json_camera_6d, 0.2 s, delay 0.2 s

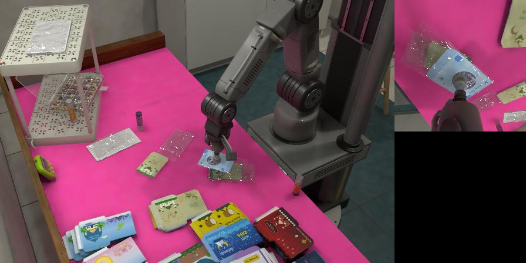R 57 87 1241, 0 74 67, -82 38 -43, 0. Base. Camera 953, 0 -74 -67
{"arm": {"position": [0.057, 0.087, 1.241], "rotation": [0.574, 0.548, -0.609, -0.819, 0.385, -0.426], "gripper": 0.000}, "base": [0.000, 0.000, 0.000]}

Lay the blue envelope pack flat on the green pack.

{"arm": {"position": [0.085, 0.116, 1.278], "rotation": [0.788, 0.412, -0.457, -0.615, 0.529, -0.584], "gripper": 0.000}, "base": [0.000, 0.000, 0.000]}
